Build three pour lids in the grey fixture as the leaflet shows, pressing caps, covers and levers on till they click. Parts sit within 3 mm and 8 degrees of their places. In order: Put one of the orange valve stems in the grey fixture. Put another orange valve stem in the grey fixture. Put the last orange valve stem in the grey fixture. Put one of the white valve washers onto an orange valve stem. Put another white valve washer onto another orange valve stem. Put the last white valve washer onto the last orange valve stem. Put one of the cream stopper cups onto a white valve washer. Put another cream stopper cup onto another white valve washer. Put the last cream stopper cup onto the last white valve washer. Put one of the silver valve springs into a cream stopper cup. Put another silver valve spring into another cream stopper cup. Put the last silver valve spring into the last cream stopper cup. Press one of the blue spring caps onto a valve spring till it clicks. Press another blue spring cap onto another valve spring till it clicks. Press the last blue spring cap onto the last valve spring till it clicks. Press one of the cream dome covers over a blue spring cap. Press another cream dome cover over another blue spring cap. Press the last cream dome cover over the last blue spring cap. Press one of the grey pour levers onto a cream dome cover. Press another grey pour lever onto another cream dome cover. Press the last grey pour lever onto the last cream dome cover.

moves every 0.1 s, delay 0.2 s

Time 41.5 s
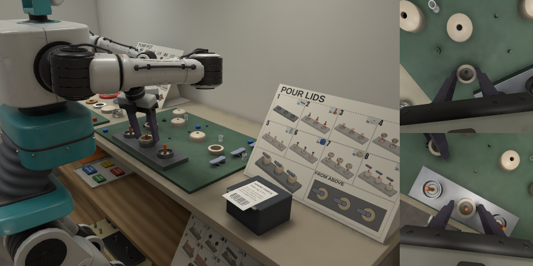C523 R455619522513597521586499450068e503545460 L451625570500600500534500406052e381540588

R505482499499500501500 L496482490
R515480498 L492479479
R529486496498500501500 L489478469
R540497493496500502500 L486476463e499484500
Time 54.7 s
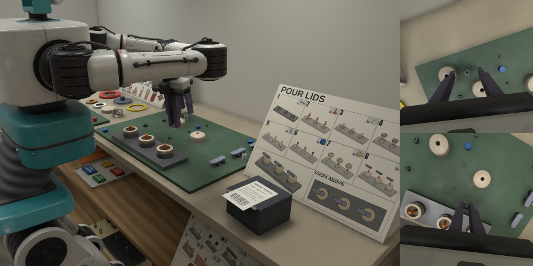C523 R476608529505600508584500445014e505538456 L487618595515598509550500413064e403541577

R467494493
R476496495500499501500
R485498497500499501500
R494499499
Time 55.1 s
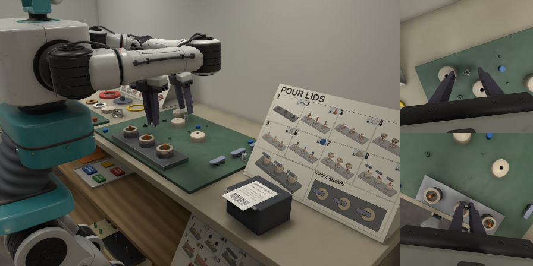C523 R459605526505600507586499449014e502536462 L487618595515598509550500413064e403541577

hold
hold
R500500500
L500500500500500500466
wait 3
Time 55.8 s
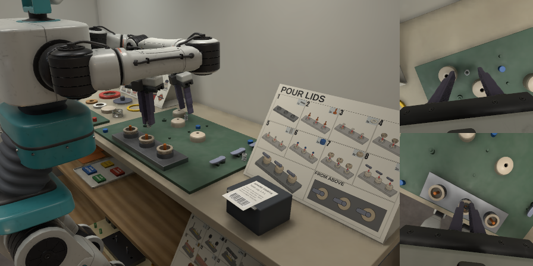C523 R456605525505600508586500450014e502536463 L487618595515598509550500413064e403541577

hold
hold
R498502497 L500504500
R496504491 L500511500
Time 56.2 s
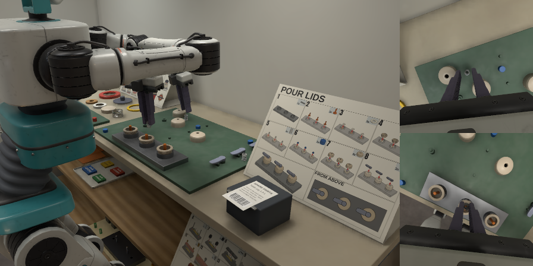C523 R456605525505600508586500450014e502536463 L487618595515598509550500413030e403541577

R495509489 L500515499
R496513491 L500515499
R498516495 L500511500
R499515498
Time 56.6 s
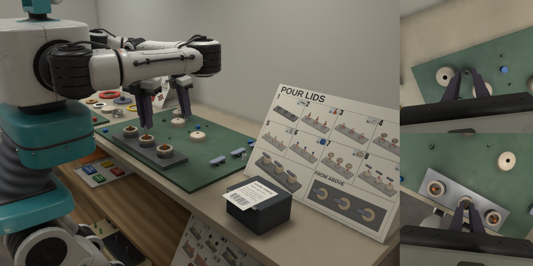C523 R454608522505600508586500450014e502537462 L487622595515598509550500413030e404543576

R500514499
R500513500
R500510500
hold
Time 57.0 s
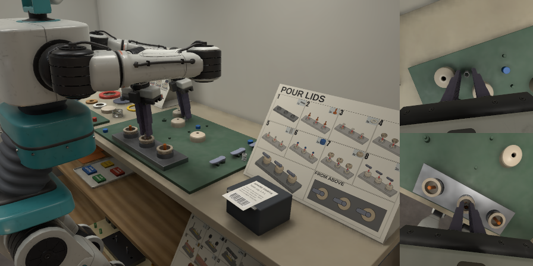C523 R454614521505600507586500450014e502540462 L487624595515598509550500413030e404544576

hold
hold
R500500500500500500516 L500500500500500500480
hold
hold
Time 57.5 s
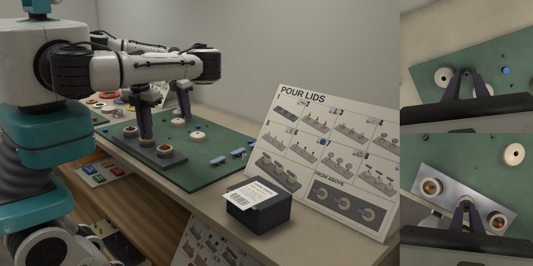C523 R454616521505600508586500450014e502542462 L487624595515598509550500413030e404544576

hold
hold
hold
R500495500 L499495499
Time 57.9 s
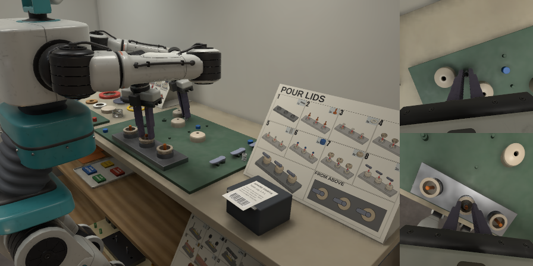C523 R454616521505600508586500450030e502542462 L487624595515598509550500413014e404544576

R500487500 L498487498
R509484498500504500500 L493481492500501500500e491484508
R524487494500510500500 L484479481500502500500e479482515
R537494490500517500500 L476481471500503500500e472484518
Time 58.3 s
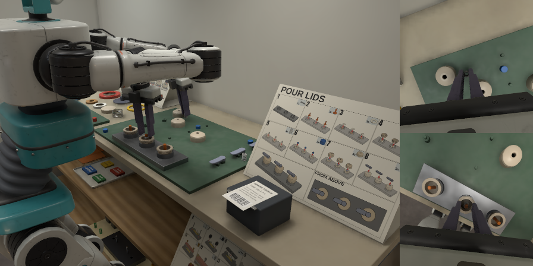C523 R454613521505600508586500449030e502540461 L486621594516598509550500413014e403543577

R546501487500523500500 L468486464499504501500
R550503487500526500500 L466488461499504501500
R549506487499527500500 L465491459499504501500
R547505488499527500500 L465491459499504501500e477489508
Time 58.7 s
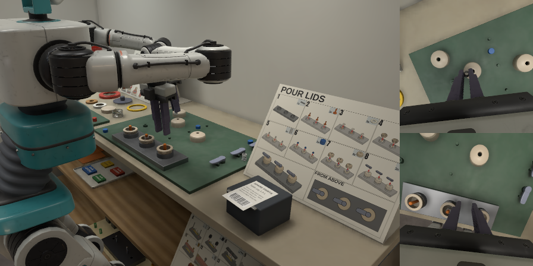C523 R469610517506600507572500431030e508539451 L477614584516598509546500411014e392536584

R546505488500528500500 L465491459499504501500
R546504487500528499500 L465491459499504501500
R546504488500527499500 L465491459499504501500
R546505488500527499500e503498483 L466492462499504501500
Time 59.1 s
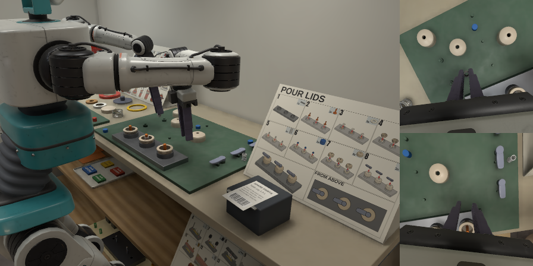C523 R492613510507600503532500405030e511540439 L459609564517598508540500408014e381532588

R546505488500527499500 L470493465499503501500
R547505488500527500500 L477494472499502501500
R548505487500527500500 L484496480499502501500
R547505488500525499500 L490498488
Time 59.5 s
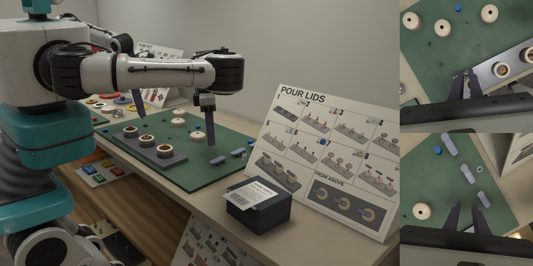C523 R512615505509600499491500400030e512540432 L445606548517598506536500407014e375530589

R542505489500521499500
R534504491500516499500 L499500499
R525502494500511499500
R515501497500506499500
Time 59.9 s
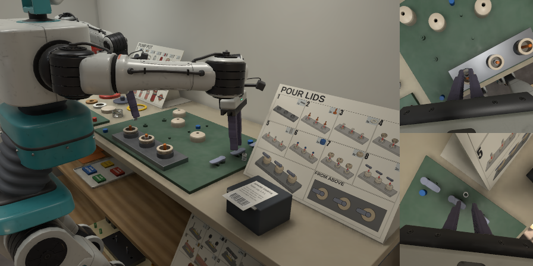C523 R532617499507600496457499410030e513541429 L442605544517598506534500406014e374529589

hold
hold
hold
hold
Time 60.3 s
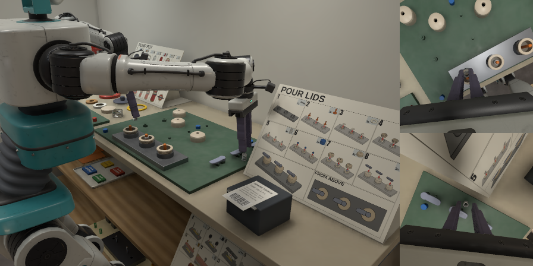C523 R537618498507600495450500413030e513542429 L442605544516598505534500406014e374529589

R500507500500501500500 L493503497e496497501
R500514500 L487506495
R500516500 L488511496
R500514500 L492515497500500500500
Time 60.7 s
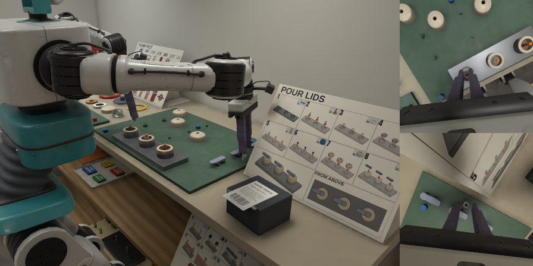C523 R537620498508600495450500414030e513542429 L439606543516598506534500406014e374529590

R501508500 L496516498
R500503500 L499515500
L500514500
R500500500 L500512500
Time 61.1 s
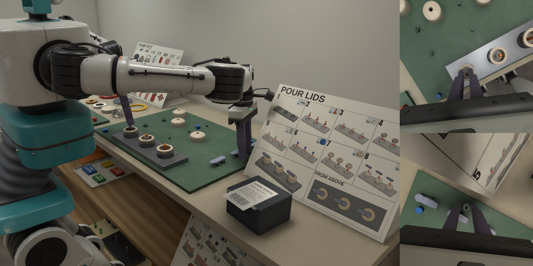C523 R537624498508600495450500414030e512545430 L436612542517598506534500406014e372532590

L500507500
hold
L500500500
hold
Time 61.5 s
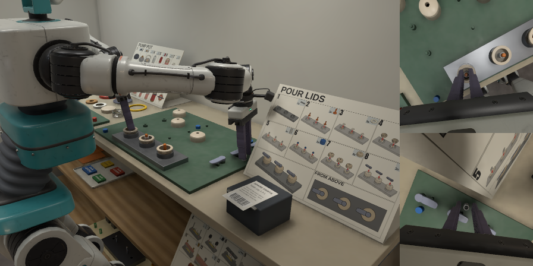C523 R537624498508600495450500414030e512545430 L437616542517598506534500406014e373535590

R500500500501500500480 L500500500500500500520
hold
R500500500500500500500
hold
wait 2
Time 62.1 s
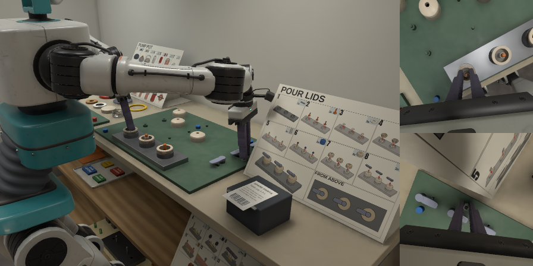C523 R537624498508600496450500414013e512545429 L437616542517598506534500406028e373535590

R500499500 L500499500
R499492500500499500500 L500492500
R496485500500498500500 L498486501
R486480500500496500500 L489488507500500501500
